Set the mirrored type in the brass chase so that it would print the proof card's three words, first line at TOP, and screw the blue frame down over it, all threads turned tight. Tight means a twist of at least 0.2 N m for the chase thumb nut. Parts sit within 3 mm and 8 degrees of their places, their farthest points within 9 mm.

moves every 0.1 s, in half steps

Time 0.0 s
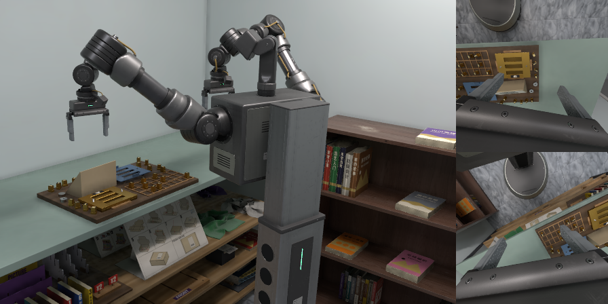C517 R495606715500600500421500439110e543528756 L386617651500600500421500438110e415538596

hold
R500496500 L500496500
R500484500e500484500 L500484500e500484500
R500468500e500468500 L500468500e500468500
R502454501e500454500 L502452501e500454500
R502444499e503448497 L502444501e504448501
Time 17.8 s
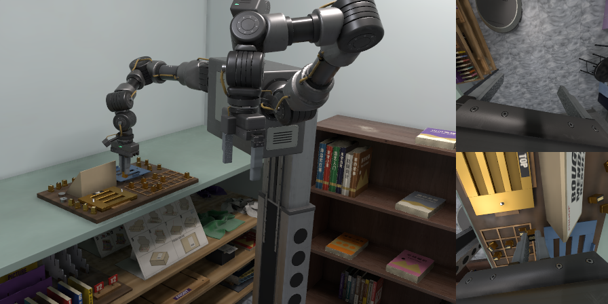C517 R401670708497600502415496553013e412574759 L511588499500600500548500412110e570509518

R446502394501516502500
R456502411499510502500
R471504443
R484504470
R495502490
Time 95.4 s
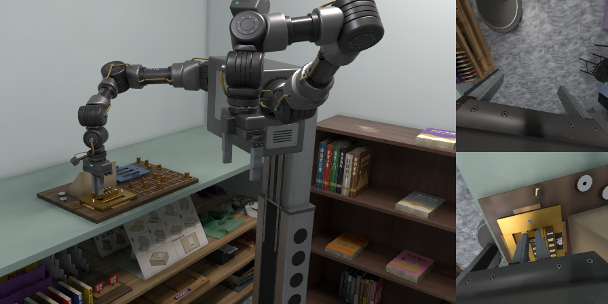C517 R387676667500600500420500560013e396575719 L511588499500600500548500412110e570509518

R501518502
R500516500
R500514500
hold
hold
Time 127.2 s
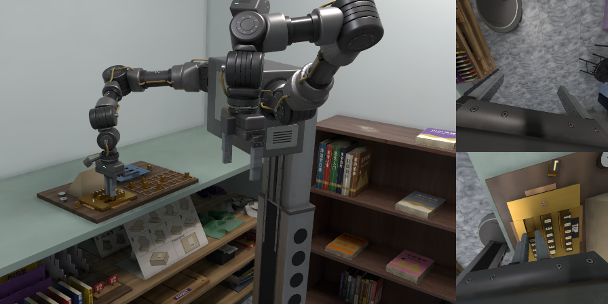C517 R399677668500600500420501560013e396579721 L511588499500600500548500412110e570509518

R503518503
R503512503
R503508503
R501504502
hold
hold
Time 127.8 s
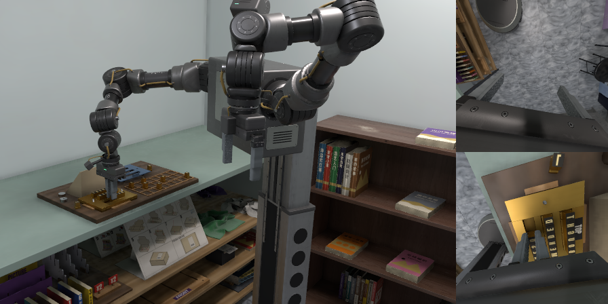C517 R399679668500600499420500560013e397581722 L511588498500600500548500412110e570509518

R501502502502500501511
hold
hold
hold
R498486499
R497460497
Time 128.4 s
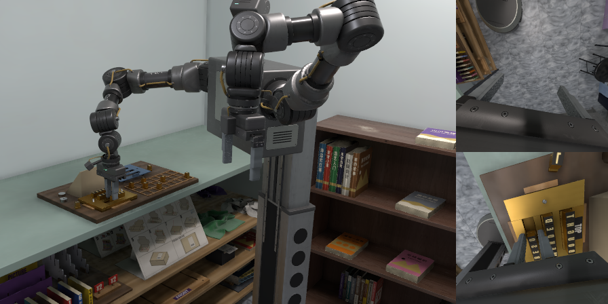C517 R399679669500600500420500560024e397581721 L511588499500600500548500412110e570509518

R485450493500522500500
R465458485500560500500
R448478480500594500500
R438490477500610500500
R438498477500614500500e497504476
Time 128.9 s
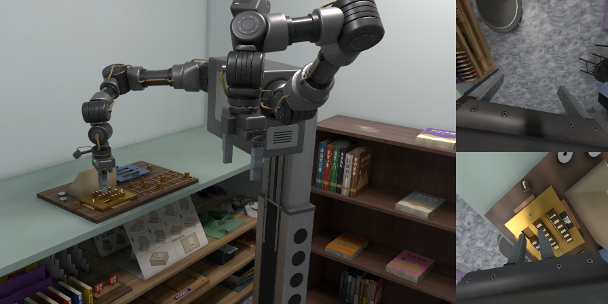C517 R391671665500600500461500592024e396577720 L511588499500600500548500412110e570509518

R440500478500616500500e497506474
R442500478500616500500e497508470
R442502478500618500500e495502461
R442506478499614502500e495500461
R442512476499606502500
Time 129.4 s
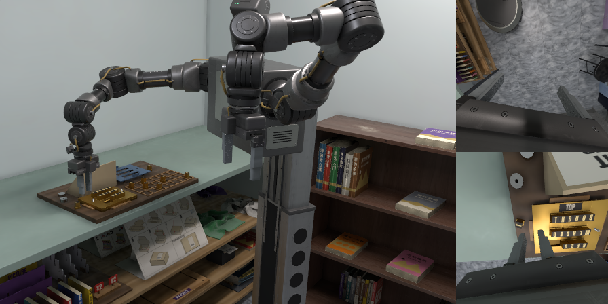C517 R376671659500600500554500584024e395578711 L511588499500600500548500412110e570509518

R455518484500580500500
R472516489500542500500
R489512497
hold
hold
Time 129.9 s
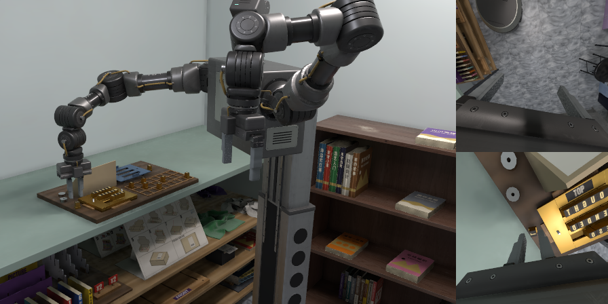C517 R370675657500600500581500559024e395581706 L511588498500600500548500412110e570509519

hold
hold
R500514500
R501528502
R503534503
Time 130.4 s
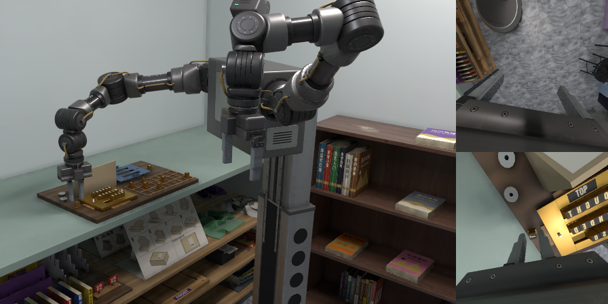C517 R370678657500600500581500559024e395583706 L511588498500600500548500412110e570509519

R502528501500502500500
R500518500
R500508500500500500475
R500502500
hold
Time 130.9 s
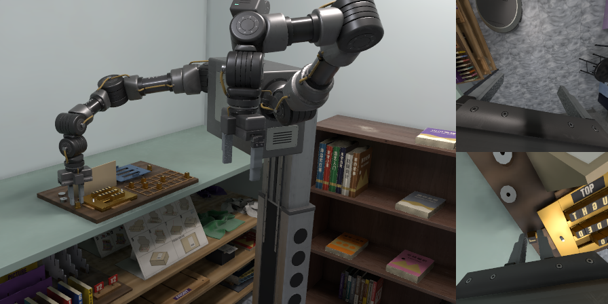C517 R370681657500600500581500559015e396586705 L511588498500600500548500412110e570509519

hold
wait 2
R500496500
R500474500
R502452501500494500500
R517444505500462500500
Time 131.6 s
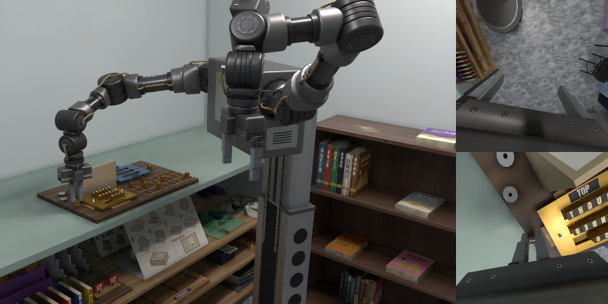C517 R370677657500600500580500560013e395583707 L511588498500600500548500412110e570509519

R535456508500424500500
R546472514500398500500e497462524
R550484515500388500500
R554494516500384500500
R554498514500384500500
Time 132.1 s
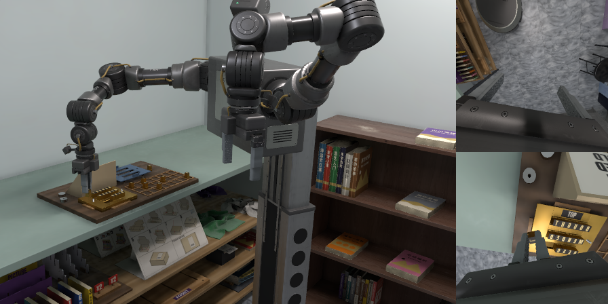C517 R379670660500600500522500598013e395575713 L511588498500600500548500412110e570508518

R554500514501382498500
R552500514501384498500
R554500514500390500500e500486513
R552502514500402500500e501486511
R538504512500438500500
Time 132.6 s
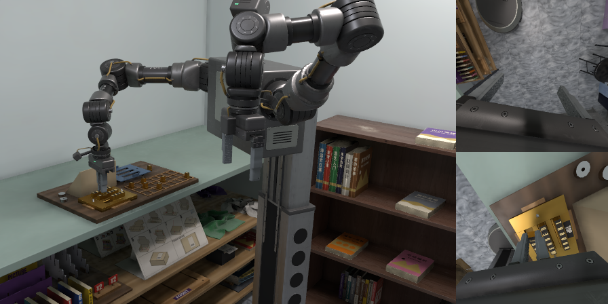C517 R393671664500600500428500569013e395572717 L511588499500600500548500412110e570509519

R523504507500474500500
hold
R504502501501500498500
hold
hold
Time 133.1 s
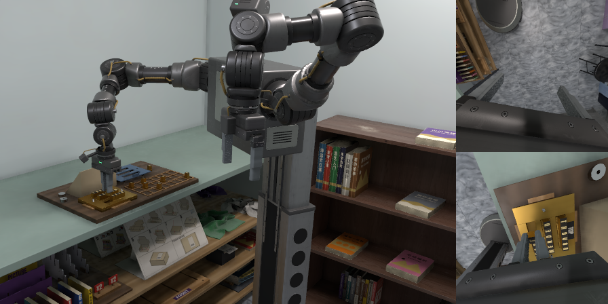C517 R396671665500600500420500560013e395572717 L511588498500600500548500412110e570509518

hold
R500512500
R500524500500502500500
R500532500
R500528500
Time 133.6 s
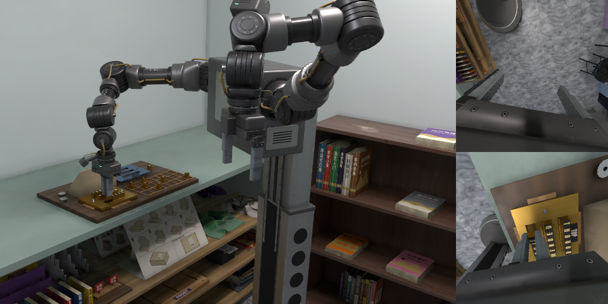C517 R396676664501600500421500561013e395575716 L511588498500600500548500412110e570509518

R501524502
R503516503499500502500
R505510504
R505508506
hold
